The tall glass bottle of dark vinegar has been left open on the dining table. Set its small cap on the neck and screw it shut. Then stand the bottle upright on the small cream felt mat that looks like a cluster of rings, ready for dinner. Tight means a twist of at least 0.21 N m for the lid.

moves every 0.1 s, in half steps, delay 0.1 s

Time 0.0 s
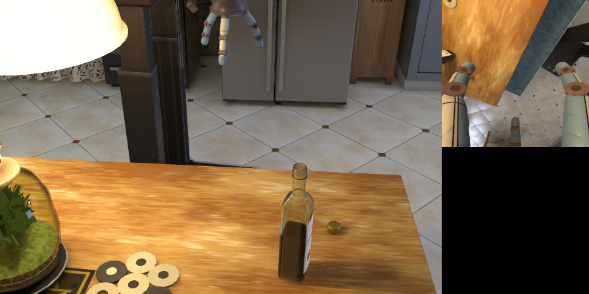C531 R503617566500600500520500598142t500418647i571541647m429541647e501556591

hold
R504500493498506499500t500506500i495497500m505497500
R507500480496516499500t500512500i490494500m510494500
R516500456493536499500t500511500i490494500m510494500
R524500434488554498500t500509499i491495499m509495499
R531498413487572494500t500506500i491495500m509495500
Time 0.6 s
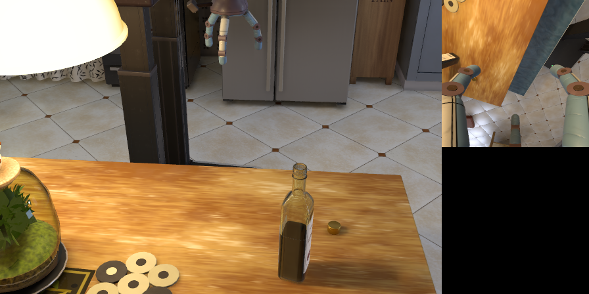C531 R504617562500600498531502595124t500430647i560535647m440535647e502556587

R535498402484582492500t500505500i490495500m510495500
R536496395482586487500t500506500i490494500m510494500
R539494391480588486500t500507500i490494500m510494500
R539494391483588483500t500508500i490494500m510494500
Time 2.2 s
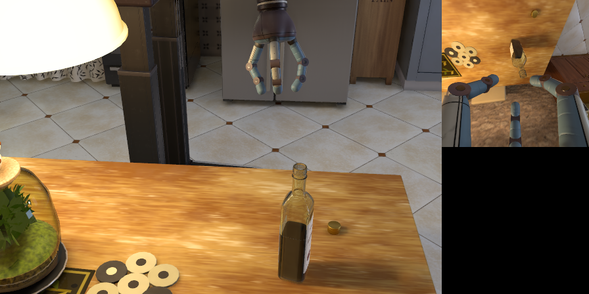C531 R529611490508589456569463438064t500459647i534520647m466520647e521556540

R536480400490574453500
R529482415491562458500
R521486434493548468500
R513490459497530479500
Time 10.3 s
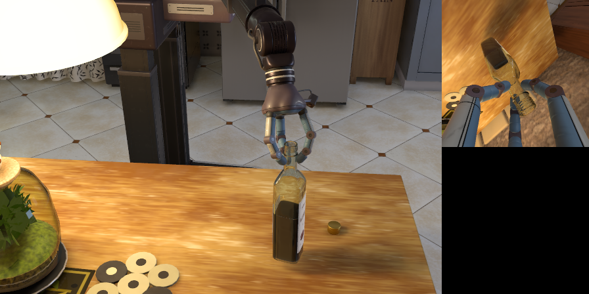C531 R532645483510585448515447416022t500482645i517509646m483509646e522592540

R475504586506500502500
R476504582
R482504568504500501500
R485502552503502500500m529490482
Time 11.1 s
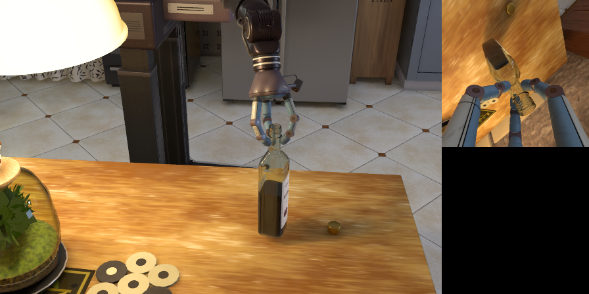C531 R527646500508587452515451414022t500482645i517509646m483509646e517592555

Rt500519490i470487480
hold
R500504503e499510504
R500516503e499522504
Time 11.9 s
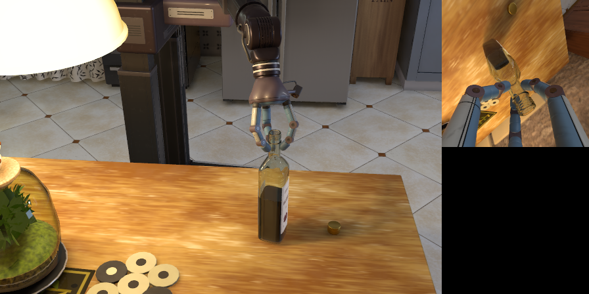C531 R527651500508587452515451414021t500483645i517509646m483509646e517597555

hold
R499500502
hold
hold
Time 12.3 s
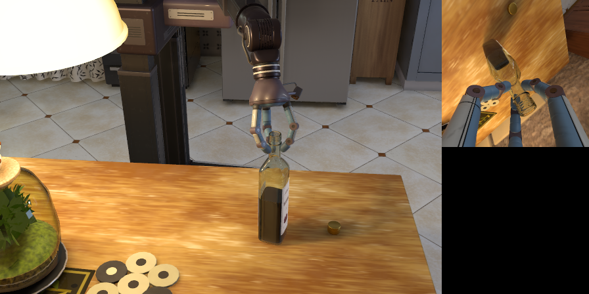C531 R527651501508587452515451414021t500483645i517510646m483510646e517597555

R500496500
hold
Rt500517491i470487480m530490481
hold
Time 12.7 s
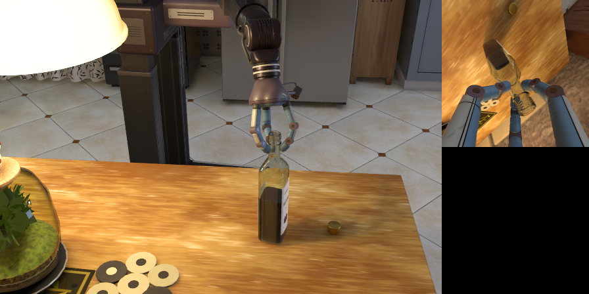C531 R527651500508587452515451414021t500483645i517510646m483510646e517597555

hold
R502502501t500516492i473487483m526488484
Rt500507497i487494494m513496494
Rt500499500i500500501m500501500
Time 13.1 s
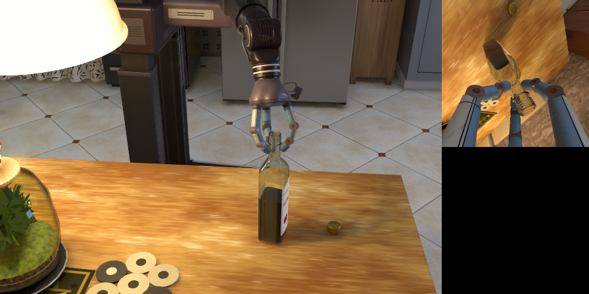C531 R527651500508587452515451414022t500483645i518510646m483510646e517597555

Ri501500500m499501500
R499500502t500498500i501500500m499500500
Rt500498500i501500499m499500500
Rt500496500i502501499m497501500
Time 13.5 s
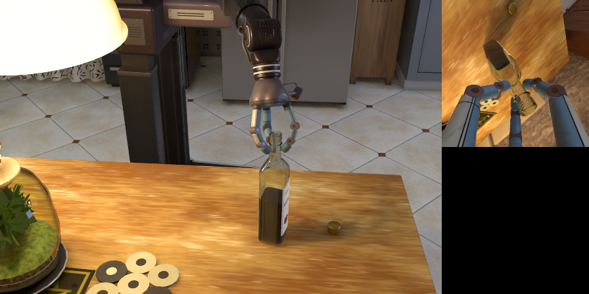C531 R527651501508587452515451414027t500480645i520511647m481511646e517597555

Rt500489501i508505499m491505500
Rt500488501i511507500m490506500
Rt500490501i508505500
Ri504502500m496502500
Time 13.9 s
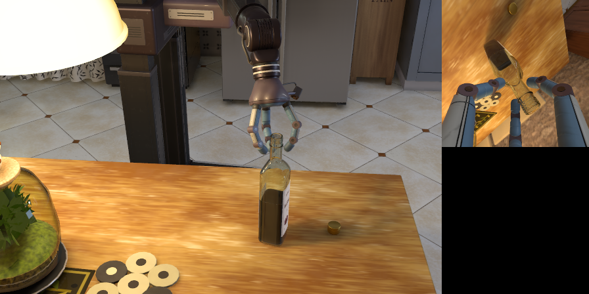C531 R527651501508587452515451414049t500468646i529517646m472516646e517597555

Ri500500501
Rt500499500i499500500
hold
hold
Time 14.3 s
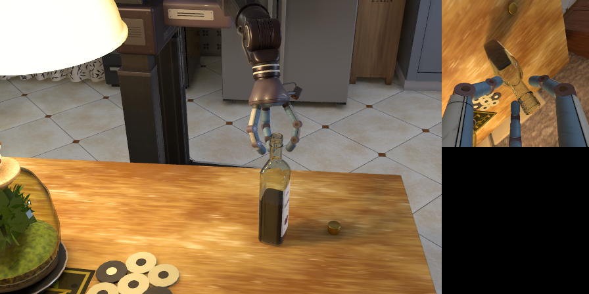C531 R527651501508587452515451414052t500466647i529517647m471517646e517597555

R498500509t500497500i503501500m497502500
R496498520
R496498539498498499500
R498496556497496500500
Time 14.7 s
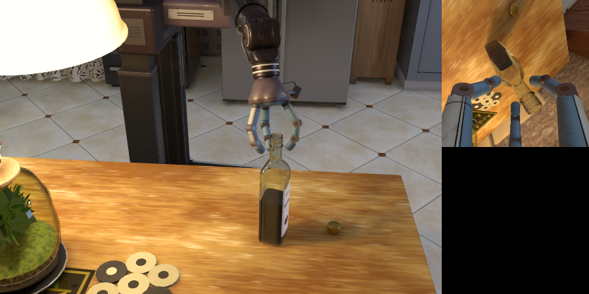C531 R526651503509587452515451414057t500464647i532518646m468518646e517597558

R505496566495486506500
R512496573494474513500
R526496569492456522500
R540496562491444529500
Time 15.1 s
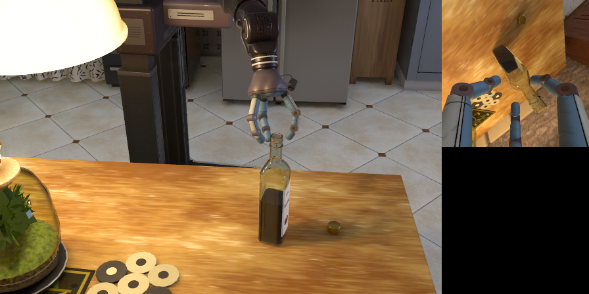C531 R528650515510586450529449419058t500463647i532518646m468519646e517597570

R555496546489434532500
R565496531489430535500
R574496515489428535500
R575496500486430535500
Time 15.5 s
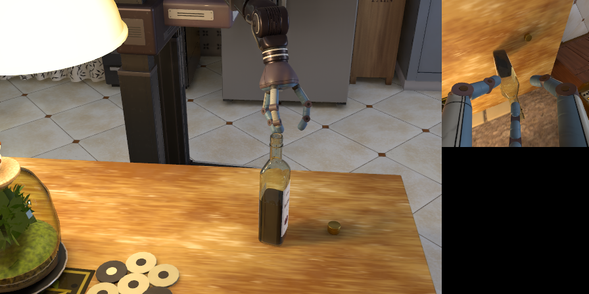C531 R538649521513585449566454441058t500463647i532518646m468519646e524597577

R576494490486430535500
R575494482486432535500
R573496475486432535500
R570496470486434535500
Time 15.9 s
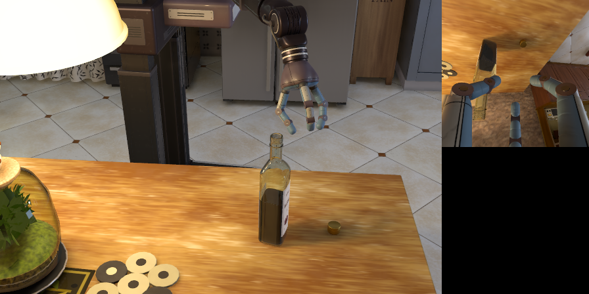C531 R551648519516584448592468476058t500463647i532518646m468519646e533597575

R564496464485436534500
R556496461484442531500
R542496465487452525500
R530498470490466518500
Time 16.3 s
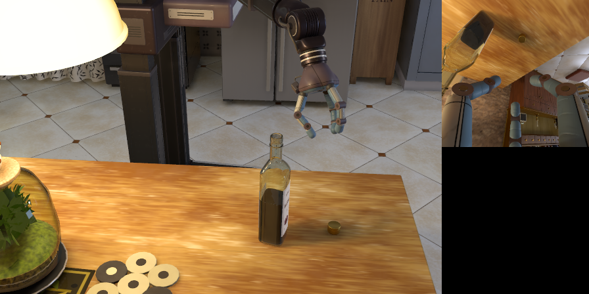C531 R561648513519583447598485512058t500463647i532518646m468519646e541597569

R514498483494480510500
hold
hold
R500500500
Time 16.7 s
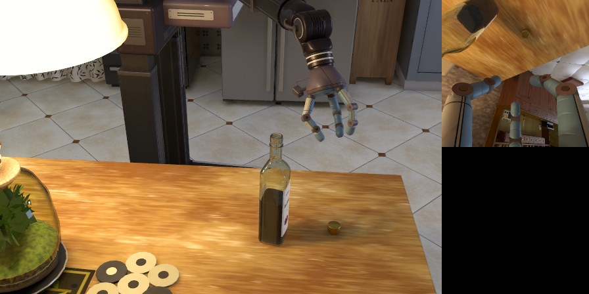C531 R563648510520582447597490520058t500463647i532518646m468519646e542597567

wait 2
R500506500
R500514500e500514500
R500528500e500528500
R500542500e501542498
R500556500e503552497
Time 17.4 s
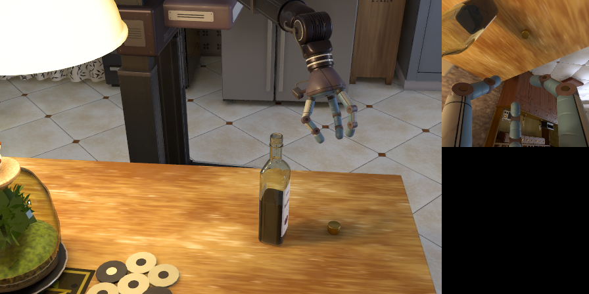C531 R563650510520582447597490520058t500463647i532518646m468519646e542601567

R500568500e502558494
R500572500e504558493
R500570500e504558493
R500566500e503558497
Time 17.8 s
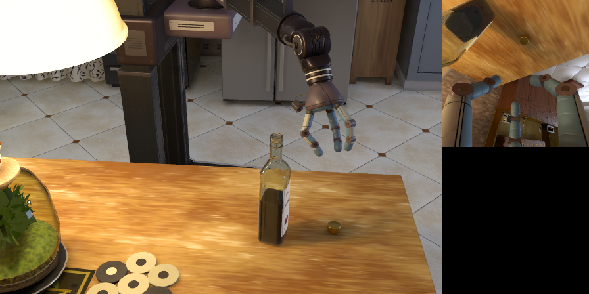C531 R563661510519583448597490520058t500463647i532518646m468519646e543611566

R500568500e501558498
R500566500e501558498
R500566500e501558498
R500568500e501558498
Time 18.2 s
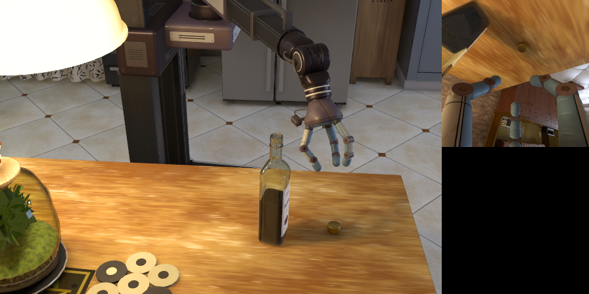C531 R562671510519583448597490520058t500463647i532518646m468519646e543621566

R500566500e501558498
R500568500e501558498
R500564500e502558501
R500566500e501558498
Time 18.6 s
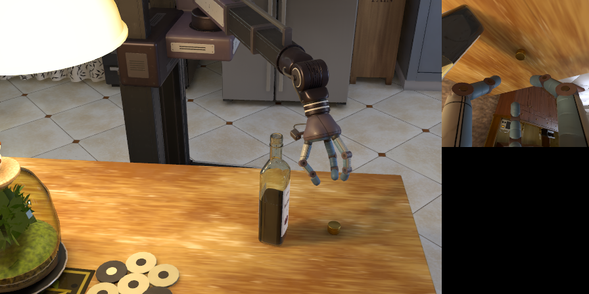C531 R562681510519583448597490520058t500463647i532518646m468519646e543631566

R500566500e501558498
R500566500e501558498
R500564500e500558500
R500558500e500558503
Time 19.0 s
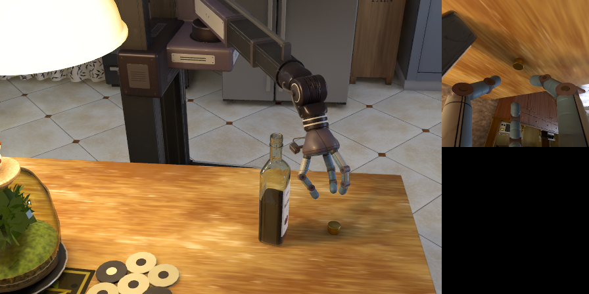C531 R562691510519583448597490520058t500463647i532518646m468519646e542641566

R500548500e499552507
R500534500e501538506
hold
hold
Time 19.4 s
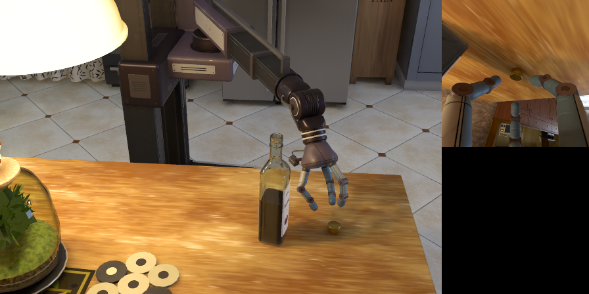C531 R562698510520582446597490520058t500463647i532518646m468519646e542648567

hold
R500500500502500501500t500501500
R504506493506500502500i499500500m501499500
R507514482513500506500t500507498i492496498m508495498
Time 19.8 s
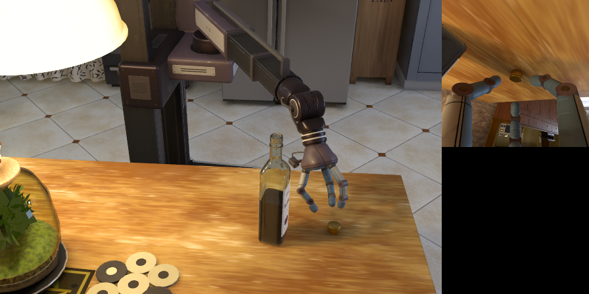C531 R563699510519583447597490520057t500464647i532518646m468519646e542648566

R512526471524500509500t500502500i498499500m501499500
R512534463532500511500t500503499i496498499m504498499
R512536463538500514500t500511497i487492496m513493496
R511534468540500515500t500503500i497498500m503498500
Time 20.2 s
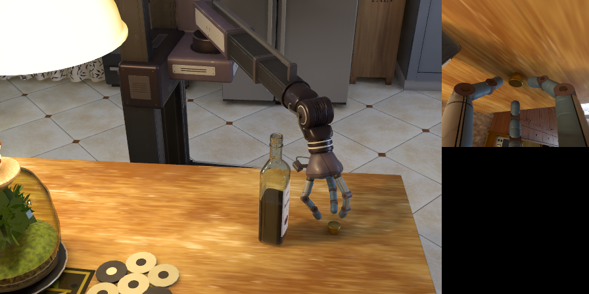C531 R564704505514591461598493519043t500470645i525515645m474515645e547648553

R509528474540500515500t500497502i503502502m497502502
R508524481540502515500t500493502
R506520487541502513500
R502514491538502514500i502501500
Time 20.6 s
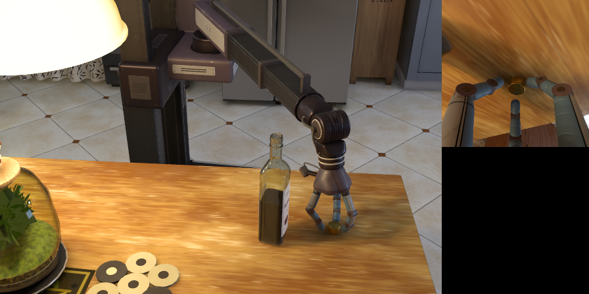C531 R565708502506598483598497517048t500468646i528516647m472516647e553648536

R502508494532500511500
R500504497526500509500
hold
R500500500
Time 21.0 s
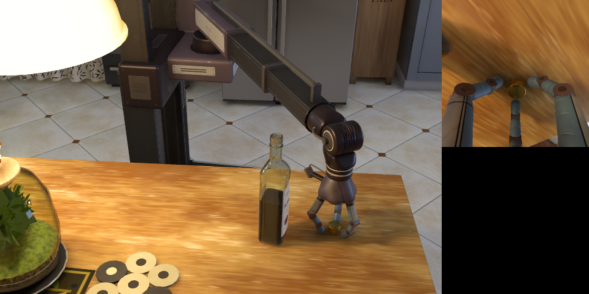C531 R565710502500600499599500517049t500467646i528516647m472517647e557648526

hold
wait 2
Rt500504500i496498500m505497500
hold
Rt500504500i496498500m505497500
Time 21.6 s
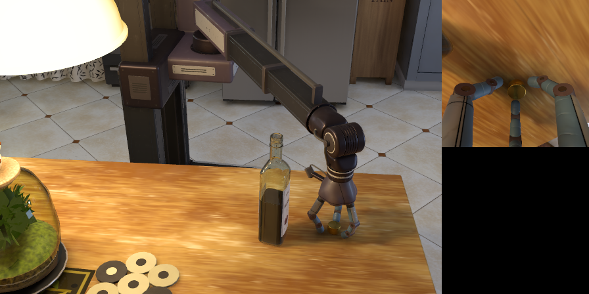C531 R565710502500600500599500517046t500469646i527516647m473515647e557648526

Rt500504500i496497500m505497500
Rt500504500i496497500m505497500
Rt500504500i496497500m505497500
Rt500504500i496498500m505497500
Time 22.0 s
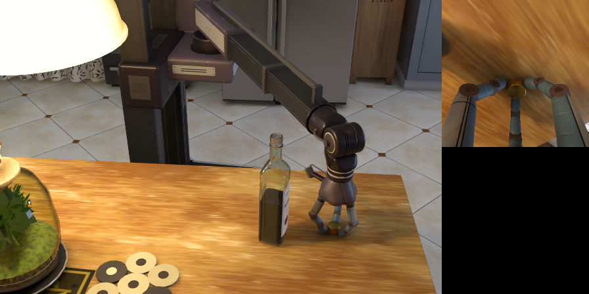C531 R565710502500600500599500517034t500474646i522512647m479512647e557648526

Rt500504500i496498500m505497500
Rt500504500i499500500m501500499
Rt500503499i495497498m506497497
Rt500508496i488494494m512493493
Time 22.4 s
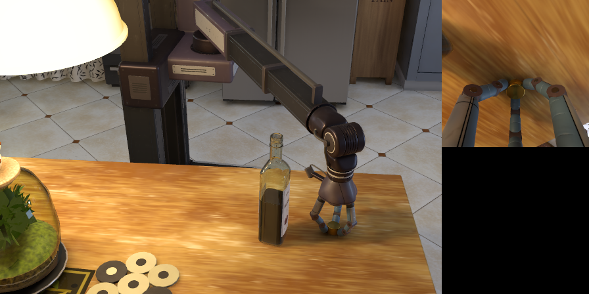C531 R565710502500600500599500517029t500477647i521512647m481511647e557648526

Rt500512494i482490490m519489490
Rt500513494i482490490
hold
Ri483491492
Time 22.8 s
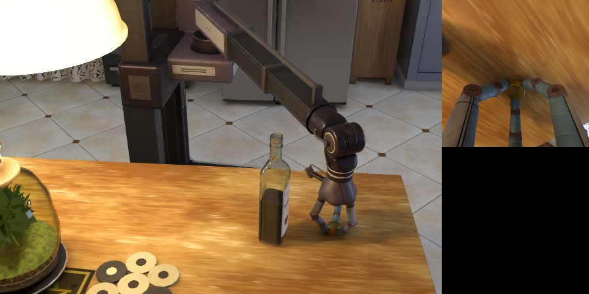C531 R565710502500600500599500517026t500478646i519510646m482510646e557648526

hold
hold
R500498500
R500492500e501492498
R500482500e501482498
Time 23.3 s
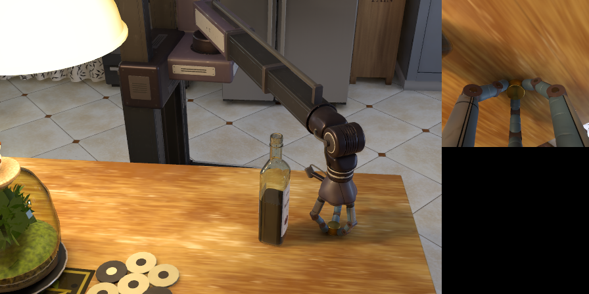C531 R565709502500600500599500517026t500478646i519510646m482510646e557648526

R500472500e501472498
R500462500e501462498
R500452500e501454498
R500442500e501446498
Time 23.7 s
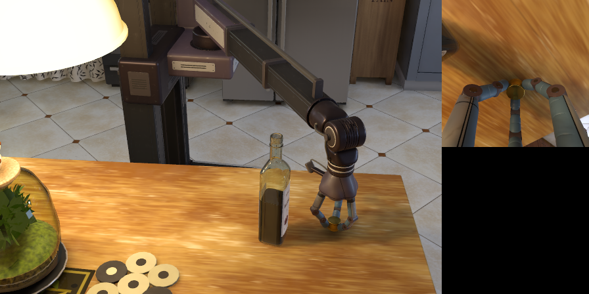C531 R565704502500600500599500517026t500478646i519510646m482510646e557642526

R500434500e501442498
R500428500e501442498
R500428500e501442498
R500428500e501442498
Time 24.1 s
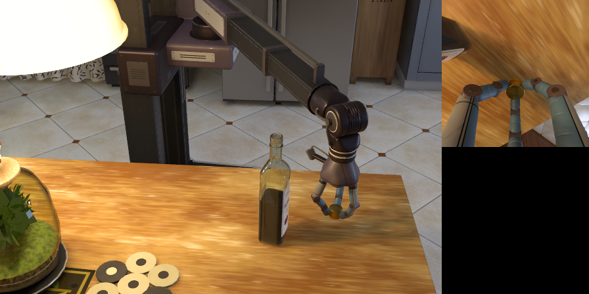C531 R565694502500600500599500517026t500478646i519510646m482510646e557632526

R500430500e501442498
R500430500e501442498
R500428500e501442498
R500428500e501442498
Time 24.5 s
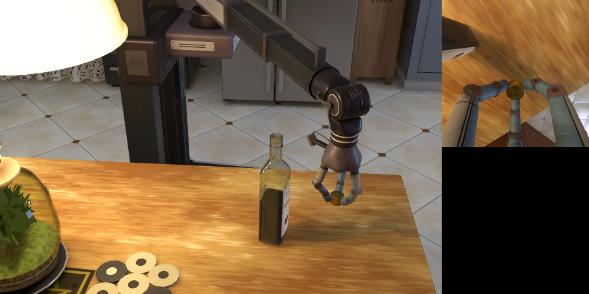C531 R565684502500600500599500517026t500478646i519510646m482510646e557622526

R500428500i482492492e501442498
R500426500e501442498
R500430500e501442498
R500430500e501442498
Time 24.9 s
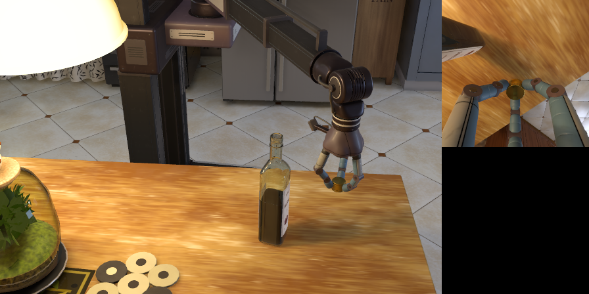C531 R565674502500600500599500517026t500478646i519511646m482510646e557612526

R502430501e501442498
R502430501e501442498
R502426501e501442498
R500428500e501442498
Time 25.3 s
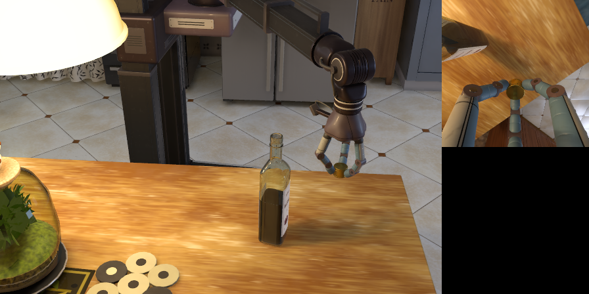C531 R566664502500600500599500517026t500478646i519511646m482510646e557602526

R500428500e501442498
R500428500e501442498
R500428500e501442498
R500428500e501442498
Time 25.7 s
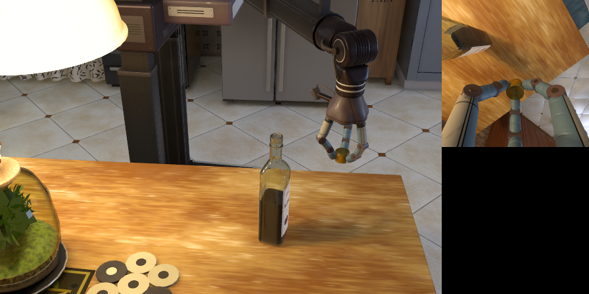C531 R566654502500600500599500517026t500478646i519511646m482510646e557592526

R500428500e501442498
R500428500e501442498
R500430500e501442498
R500430500e501442498
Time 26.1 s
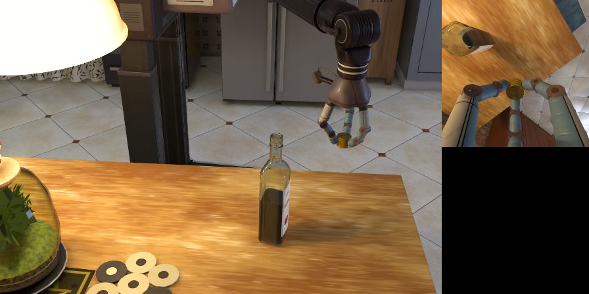C531 R566644502500600500599500517026t500478646i519511646m482510646e557582526

R500436500e501442498
R500444500e501444498
R500456500e501456498
R500470500i483491491m519491490e501470498
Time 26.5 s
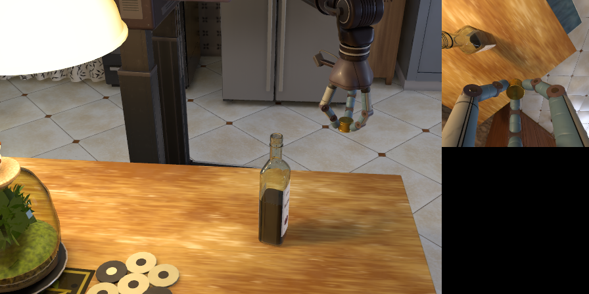C531 R565634502500600500599500517026t500478646i519511646m482510646e557573526

R500484500
hold
hold
hold
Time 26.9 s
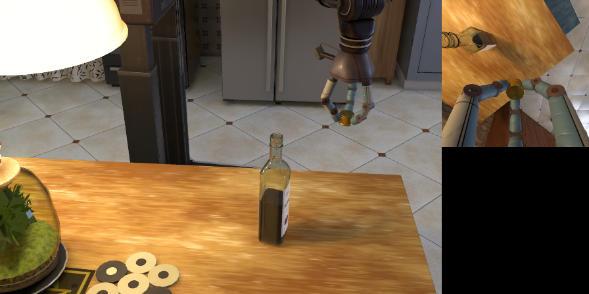C531 R565632502500600500599500517026t500478646i519511646m482510646e557571526

R488500498500488500500
R474500497500474500500
R448500493500452500500
R430500491500434500500
R412500489500420500500
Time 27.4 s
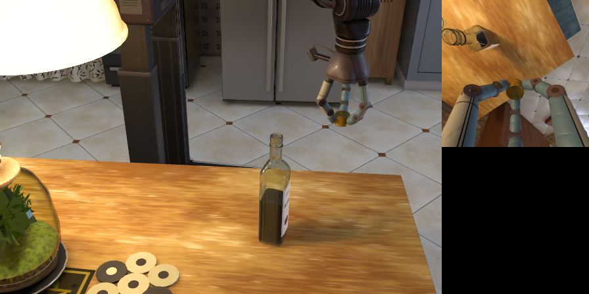C531 R561632501500600500594500533026t500478646i519511646m482510646e551571525

R404500487500410500500
R401500488500406500500
R401500488500406500500
R405500489500408500500
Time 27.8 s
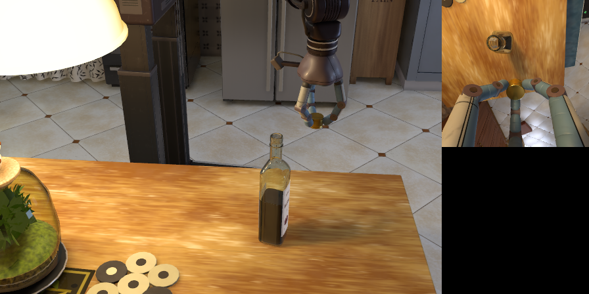C531 R545632499500600500566500575026t500478646i519511646m482510646e537571523

R412500489499416502500
R428500492499430502500
R448500493499448502500
R470500496500470500500
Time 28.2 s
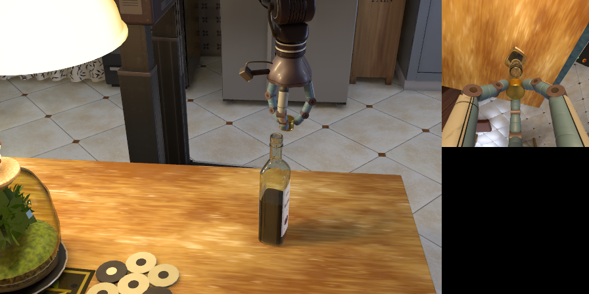C531 R531632498500600500525500597026t500478646i519511646m482510646e525571522

hold
hold
hold
hold
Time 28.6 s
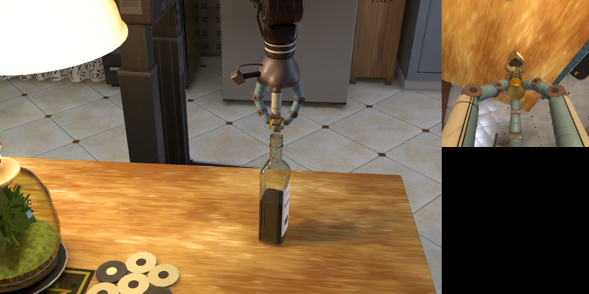C531 R528632497500600500516500599026t500478646i519511646m482510646e523571522

hold
R500502500
R500504500
R500506500i482492491m518491491
R500508500
R500510500
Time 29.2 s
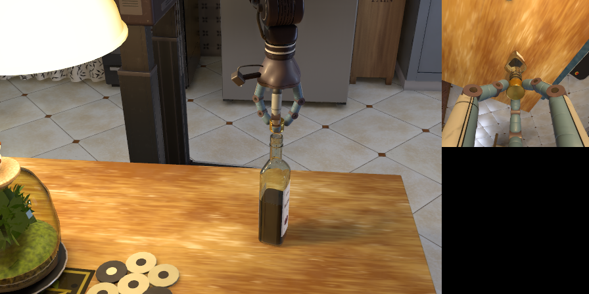C531 R528633497500600500517500599026t500478646i519511646m482510646e523572522

R500510500
R500512500
R500512500
R500512500
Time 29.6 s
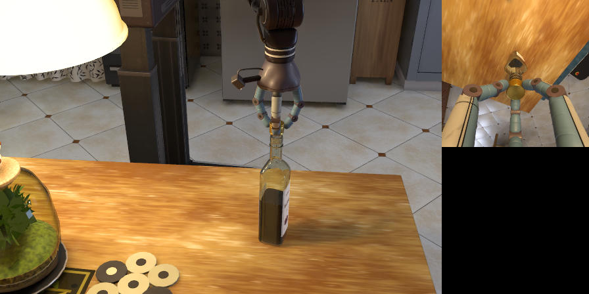C531 R528635497500600500517500599026t500478646i519511646m482510646e523574522

R502512501
R502512501
R502512501
R500510500
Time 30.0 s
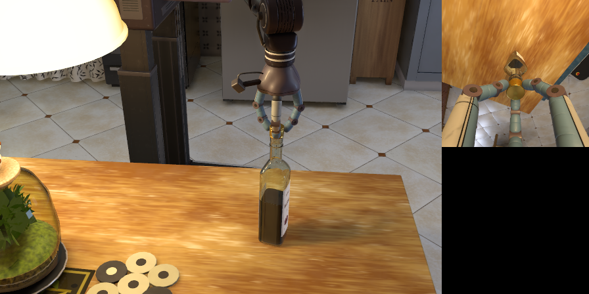C531 R528637497500600500517500599026t500478646i519511646m482510646e524576522

R500510500
R500508500
R500508500
hold
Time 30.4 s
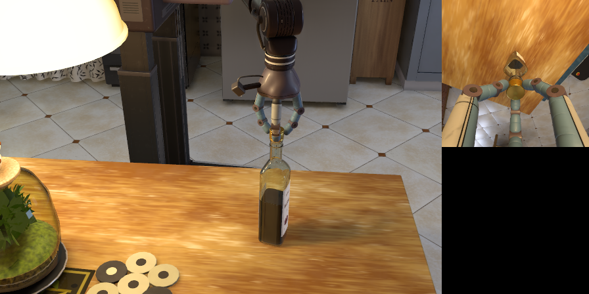C531 R528639497500600500517500599026t500478646i519511646m482510646e524577522

R500504500
hold
hold
hold
hold
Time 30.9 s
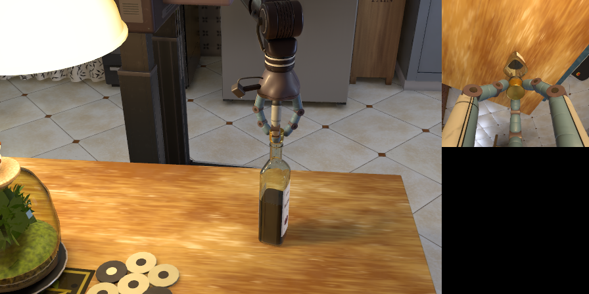C531 R528639497500600500517500599026t500478646i519511646m482510646e524578522

R500504500
R500512500e500514500
R500522500e500522500
R500522500e500522500
hold
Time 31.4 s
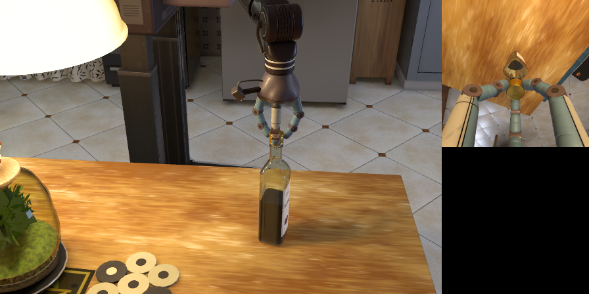C531 R528642497500600500517500599026t500479645i519511645m482510646e524580522

Ri483490492m518490491
hold
hold
hold
